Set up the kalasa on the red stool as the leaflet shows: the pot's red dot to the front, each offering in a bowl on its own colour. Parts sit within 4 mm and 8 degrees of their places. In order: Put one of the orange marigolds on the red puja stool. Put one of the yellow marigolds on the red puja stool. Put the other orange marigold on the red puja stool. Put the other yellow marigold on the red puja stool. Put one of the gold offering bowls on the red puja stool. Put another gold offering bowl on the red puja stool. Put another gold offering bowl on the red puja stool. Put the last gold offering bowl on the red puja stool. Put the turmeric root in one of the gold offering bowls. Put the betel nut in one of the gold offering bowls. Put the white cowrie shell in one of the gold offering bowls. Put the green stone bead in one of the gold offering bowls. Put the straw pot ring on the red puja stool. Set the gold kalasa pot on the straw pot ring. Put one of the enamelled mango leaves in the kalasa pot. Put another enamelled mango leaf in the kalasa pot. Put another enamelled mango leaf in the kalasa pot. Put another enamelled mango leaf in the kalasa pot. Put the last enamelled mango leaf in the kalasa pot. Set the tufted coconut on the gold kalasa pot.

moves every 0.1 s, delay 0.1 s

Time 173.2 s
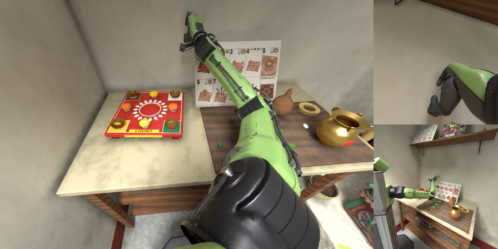C545 R498539443458536583511411544016t517524606i517568608m506544574r490540566e556576340 E450545

R511476496506478516500t500502500i499501500m500500501r500500501
R512477492506478513500
R512478485506477509500m500500501r500500501
R512479479507476507500
R513480473508476505500
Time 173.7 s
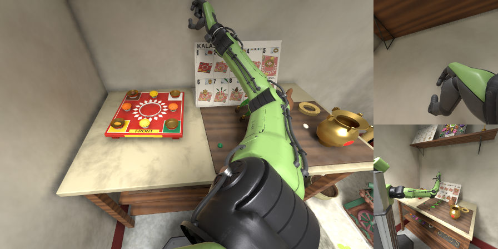C545 R502525438420512559517411541015t517526606i517568608m506544574r490540566e562568338 E450545

R513480467508475503500
R515481461508475501500
R518481457508475500500
R520481452509474498500
R522482448510474497500
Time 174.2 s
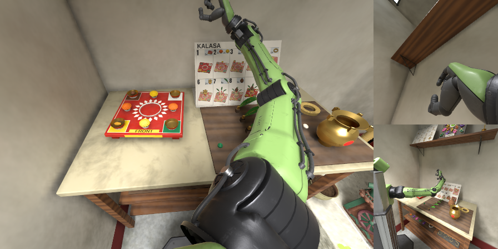C545 R510514418402502517504406533014t517526606i517568608m506544574r490540566e566561338 E450545

R522485448511476496500
R520489453510480496500
R515493466507485496500
R509497478504491497500
R504498489502495499500
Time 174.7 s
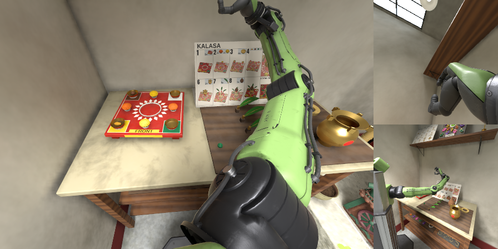C545 R522507393403509479488402516014t517526606i517568608m506544574r490540566e569554336 E450545

R501499496501498500500
hold
hold
hold
B500500506
R499500500 B500500518
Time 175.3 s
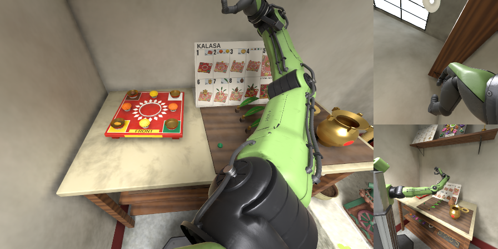C545 R523507390404511475486402513014t517526606i517568608m506544574r490540566e569554336 E450545

B500500533
R497500500 B500500545
R497500500 B500500554
B500500562
B500500569
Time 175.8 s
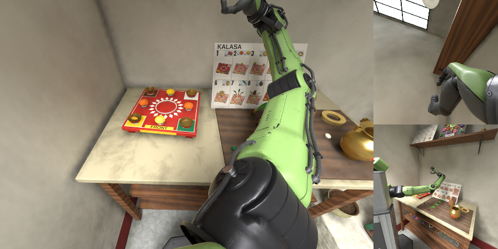C545 R522507390404511475486402513014t517526606i517568608m506544574r490540566e569554336 E450545

R498500499 B500500573
B500500574
B500500573
B500500570
B500500563
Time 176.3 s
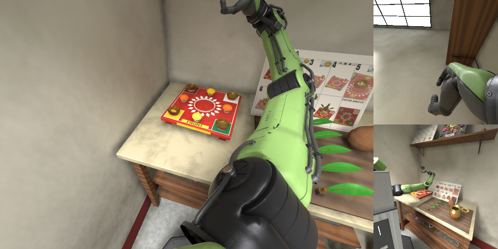C545 R522507390404511475486402513014t517526606i517568608m506544574r490540566e569554336 E450545

B500500556
R501499500 B500500545
B500500534
R502499499 B500500521
B499500508
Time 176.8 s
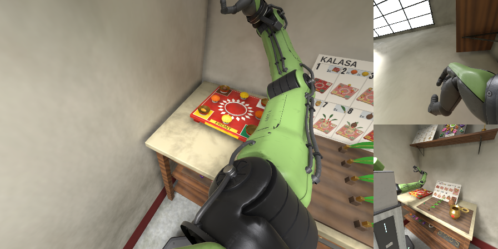C545 R522507390404511475486402513014t517526606i517568608m506544574r490540566e569554336 E450545

R502499500 B493500501
B481500499
B468500500
B456500500
R502499498 B447500500
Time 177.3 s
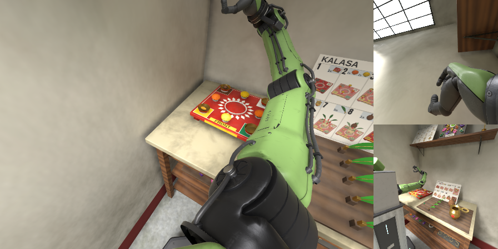C545 R523507390404511475486402513014t517526606i517568608m506544574r490540566e570554335 E450545

B441500501
B439500501
B440500501
B445500501
B453500501
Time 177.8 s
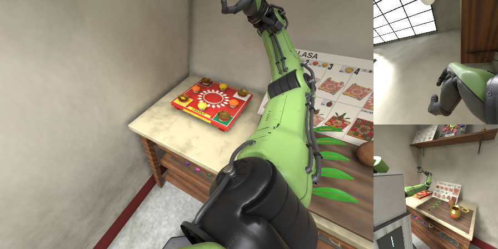C545 R523507390404511475486402513014t517526606i517568608m506544574r490540566e569554336 E450545

B463500500
B475500500
B488500500
B498500497
B501500489
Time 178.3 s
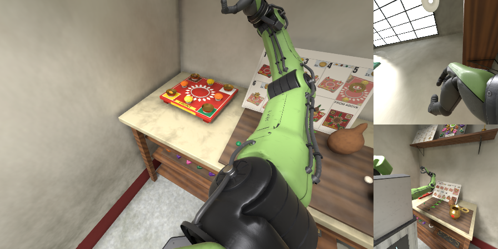C545 R523507390404510476486402513014t517526606i517568608m506544574r490540566e569554336 E450545

B501500479
R503499498 B500500469
B500500461
R501499500 B500500453
B500500446
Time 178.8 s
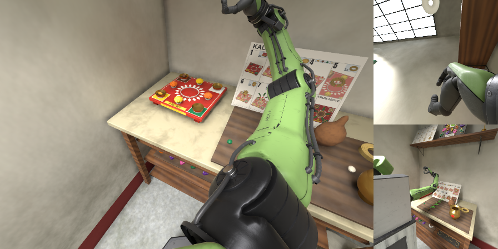C545 R523507390404511475486402513014t517526606i517568608m506544574r490540566e569554336 E450545

B500500439
B500500433
R501500500 B500500429
B500500426
B500500422
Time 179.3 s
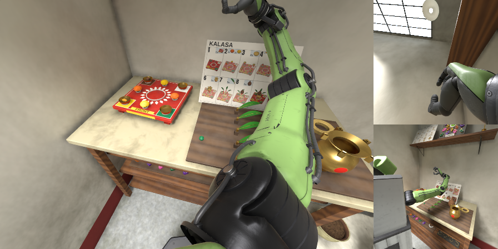C545 R523507390404511476486402513014t517526606i517568608m506544574r490540566e569554336 E450545

B500500420
B500500420
B500500420
B500500421
B500500424
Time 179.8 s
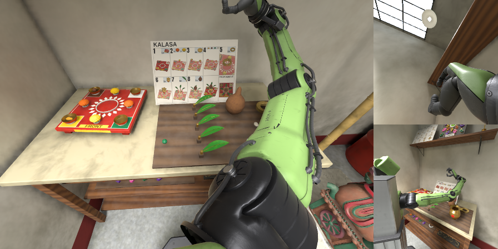C545 R523507390404511476486402513014t517526606i517568608m506544574r490540566e569554336 E450545

B500500429
B500500433
B500500439
B500500445
B500500452
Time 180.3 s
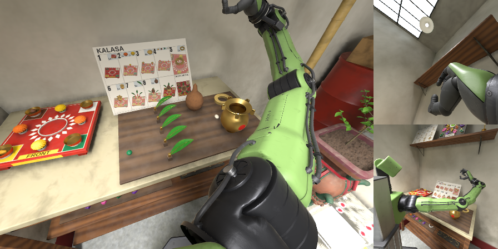C545 R523507390404510476486402513014t517526606i517568608m506544574r490540566e569554336 E450545

B500500460
R498500500 B500500468
B500500478
R498500500 B500500487
R497500500
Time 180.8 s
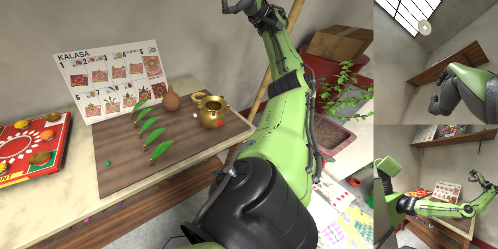C545 R523507390404511476486402513014t517526606i517568608m506544574r490540566e569554336 E450545

hold
hold
R500499499
hold
hold
R496506502499501497500
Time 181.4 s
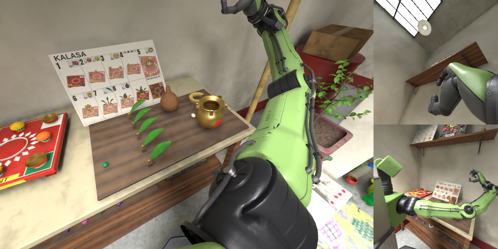C545 R523507390404511475486402513014t517526606i517568608m506544574r490540566e569554336 E450545

R492513505499502494500
R486525508498503489500
R481537511497504484500
R478546511497504480500
R478551510498504478500
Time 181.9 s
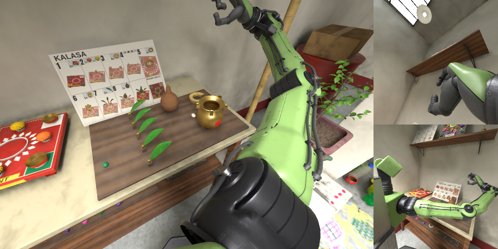C545 R517518393406525479471406517014t517526606i517568608m506544574r490540566e571553335 E450545

R479554509501503477500
R482556506503502477500e499485500
R485557502505500477500
R488558499506497477500
R492556495507493476500
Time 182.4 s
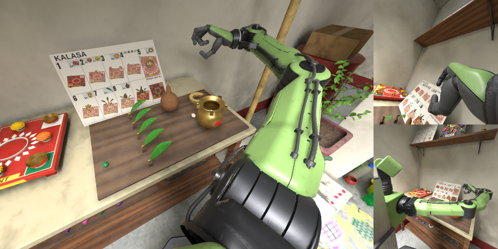C545 R507550397423562484436425517014t517526606i517568608m506544574r490540566e571546334 E450545

R495557490507490476500
R498557486507485476500
R501556483505482477500
R502553480501481477500
R501550480498481476500
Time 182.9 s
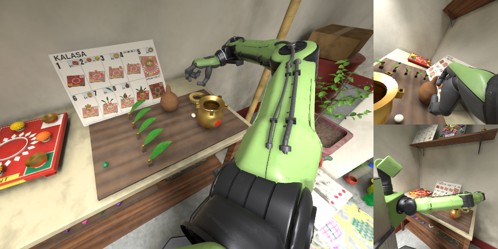C545 R506583391461590480409459491014t517526606i517568608m506544574r490540566e562537338 E450545

R497543484496485476500
R494535489495490477500
R494523494496495482500
R494512498498499489500
R497505500499500495500
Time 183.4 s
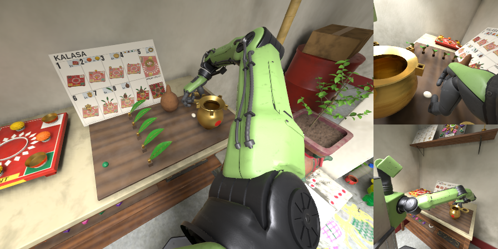C545 R507605383507595469405497470014t517526606i517568608m506544574r490540566e542533345 E450545

R499501500500500498500
hold
hold
hold
R500502498
R501506496500499500500
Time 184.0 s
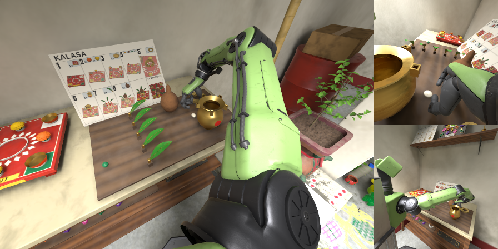C545 R506606383511594468405501470014t517526606i517568608m506544574r490540566e539533346 E450545

R502509491499495501500
R502512487498493501500
R502514490
R501514496500501500500t500502500i500497500
R500511499501503500500t500502499i500498499m500500499r500500499
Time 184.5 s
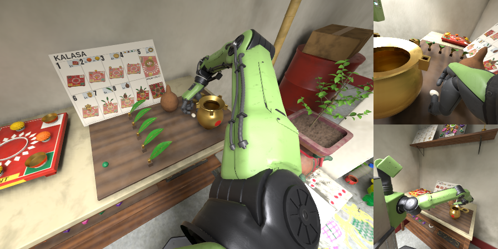C545 R507612378513594467407499463014t517526606i517568608m506544574r490540566e539534346 E450545

R500507500501502500500t500502500i500498500m499500500r500499500
R500504500t500501500i500499500m500500499r500500499
Rm500500501r500500501
Rt500501499i500498499m501500500r500500499
Rt500502500i500497500m500500501r500500501
